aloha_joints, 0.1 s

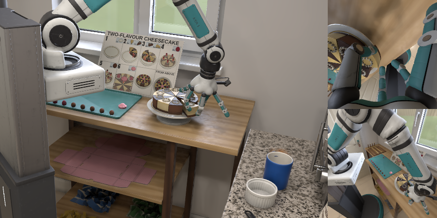R joints 20 44 100 18 41 130, 572 -128 107, 1 21 -98, -96 -27 -6, 50, tips 0 -33 147, 113 -37 129, 19 26 146, -20 27 147, -111 -36 131. Torso joints 849. Base. Camera -438 -1146 727, 58 71 -41, 79 -61 6
[0.342, 0.771, 1.750, 0.314, 0.711, 2.275, 0.31, 0.000, -0.033, 0.147, 0.113, -0.037, 0.129, 0.019, 0.026, 0.146, -0.020, 0.027, 0.147, -0.111, -0.036, 0.131, 0.849, 0.000, 0.000, 0.000]

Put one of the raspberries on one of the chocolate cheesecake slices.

[0.326, 0.786, 1.756, 0.327, 0.686, 2.283, 0.26, 0.000, -0.028, 0.147, 0.112, -0.037, 0.129, 0.016, 0.023, 0.146, -0.017, 0.023, 0.147, -0.113, -0.036, 0.129, 0.849, 0.000, 0.000, 0.000]
